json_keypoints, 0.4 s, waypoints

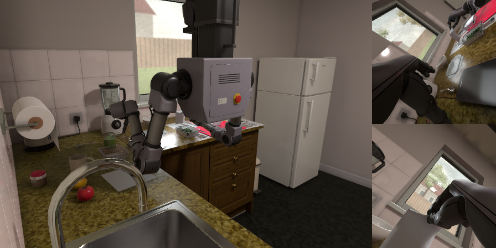R 651 -308 181, 93 1 -38, 38 1 93, 0, tips 15 39 125, 21 51 126, 5 48 126, -11 40 62, -27 38 57. L 499 194 184, 51 -12 -85, -53 74 -42, 96, tips 15 12 123, 26 -105 124, 5 -106 125, -16 -106 122, -40 -102 103. Base. Camera -782 747 570, 77 -58 -27, -60 -80 0
{"right": {"points": [539.4, -308.6, 226.3, 646.8, -308.0, 171.9, 654.3, -307.9, 190.4], "thumb": [14.8, 38.8, 125.3], "index": [20.8, 51.3, 125.9], "middle": [5.0, 48.4, 125.6], "ring": [-11.4, 40.4, 62.5], "little": [-27.1, 37.8, 56.9]}, "left": {"points": [438.2, 209.1, 286.5, 468.9, 237.1, 159.8, 529.9, 151.5, 208.7], "thumb": [15.0, 12.0, 123.1], "index": [25.9, -105.5, 124.4], "middle": [5.0, -106.2, 125.3], "ring": [-16.1, -106.4, 121.7], "little": [-39.7, -102.0, 103.2]}, "base": [0.0, 0.0, 0.000]}

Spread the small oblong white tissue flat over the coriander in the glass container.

{"right": {"points": [519.7, -308.3, 188.8, 622.8, -306.8, 126.5, 631.7, -306.5, 144.4], "thumb": [14.9, 45.0, 123.5], "index": [20.7, 46.8, 124.8], "middle": [5.0, 46.6, 124.8], "ring": [-11.3, 40.4, 63.2]}, "left": {"points": [437.4, 209.4, 286.1, 467.9, 237.4, 159.4, 528.9, 151.7, 208.3], "thumb": [15.0, 11.9, 123.1], "index": [25.9, -105.4, 124.4]}, "base": [-0.1, 0.0, 0.000]}
